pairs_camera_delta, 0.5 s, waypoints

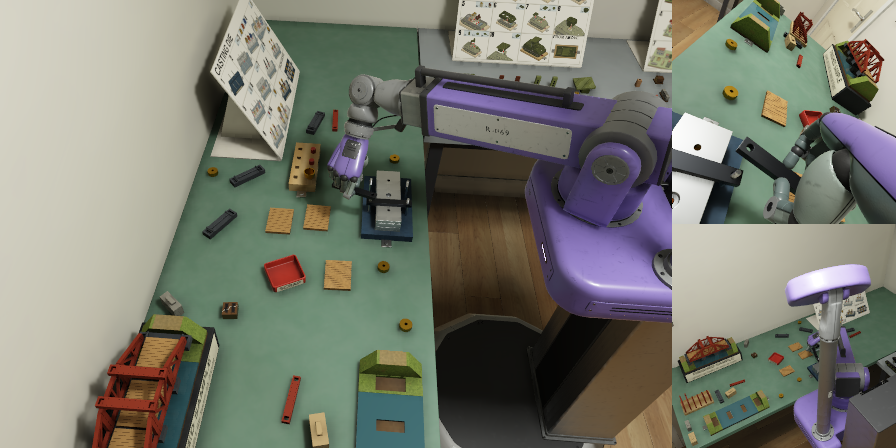R 38 -74 1252, -2 63 77, -38 71 -59, 0, tips 18 34 104, 19 61 104, 7 33 74, -8 29 67, -17 31 59. Base. Camera 975, 2 -66 -75

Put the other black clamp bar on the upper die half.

position x=+83 y=-36 z=+40 rotation rx=+1.3 ry=-9.9 rz=-12.6 thumb thumb_x=+0 thumb_y=+2 thumb_z=-2 index index_x=+1 index_y=-4 index_z=-2 middle middle_x=+0 middle_y=+0 middle_z=+0 ring ring_x=+0 ring_y=+0 ring_z=-2 little little_x=+1 little_y=-1 little_z=+1 | base forward=+0 left=+0 turn_left=+0.0
